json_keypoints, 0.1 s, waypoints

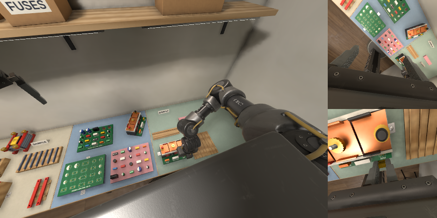R 262 -218 67, -1 0 -100, -10 -100 0, 17. L 420 290 558, 0 0 -100, 50 -87 0, 110. Base. Head -20 52. Camera 121 -26 795, 58 -21 -79, -34 -94 0
{"right": {"points": [263.1, -217.6, 186.9, 264.2, -199.7, 66.8, 260.7, -236.3, 67.0]}, "left": {"points": [420.4, 290.5, 678.5, 452.7, 234.0, 558.4, 387.9, 346.7, 558.5]}, "base": [0.0, 0.0, 0.000], "head": [-0.350, 0.908]}

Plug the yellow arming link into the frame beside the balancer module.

{"right": {"points": [268.6, -220.2, 169.8, 269.1, -210.1, 49.8, 267.2, -230.0, 49.8]}, "left": {"points": [420.8, 290.8, 678.4, 452.2, 233.5, 558.6, 388.9, 347.0, 558.2]}, "base": [0.1, 0.0, 0.000], "head": [-0.353, 0.907]}
